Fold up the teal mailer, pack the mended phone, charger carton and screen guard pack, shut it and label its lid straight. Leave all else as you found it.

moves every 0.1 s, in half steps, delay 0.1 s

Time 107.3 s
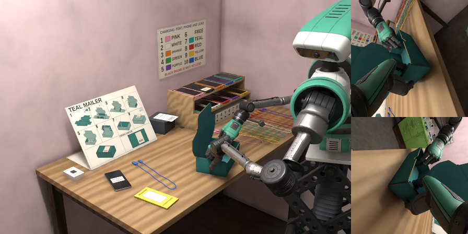C523 R552731693460590515462499408014t514533622i523562623m506563623r490543555l478542551e655683740 L533728644460590519465504407006t515460622i523441624m506440624r490456554l478458551e579681539

Li500505499
hold
hold
Lt501495499i499503499m500503499r500500501
Lt500499500i499500500m500501500r500500501
Lt500501500i500499500m500499500r500500501
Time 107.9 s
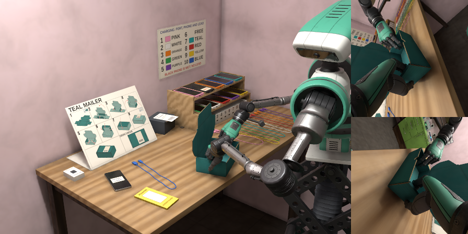C523 R553731693460590515462499408014t514533622i523562623m506563623r490543555l478542551e655683740 L533728644460590519465504407006t515461622i523441624m506440624r490456554l478458551e579681539

Lt500501500i500498500m500498500r500500501
Lt500502500i500497500m500497500
Lt500502500i500497500m500497500r500500501
Lt500503500
hold
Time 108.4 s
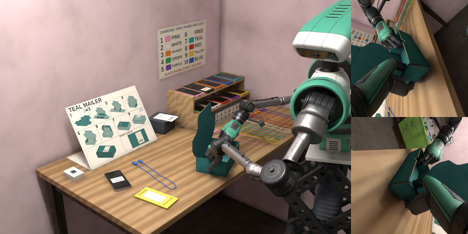C523 R553731693460590515462499408014t514533622i523562623m506563623r490543555l478542551e655683740 L533728645460589519465504407013t514464622i523437624m506436624r490456554l478458551e579681539

Lt500501500
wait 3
R500490500 L497522496
R499462496 L497512496
R495436493t500499500r500499501l500500501 L497488494r499500502
R497428492498502498500t501494501i500506501m500505501r500497503 L497460496
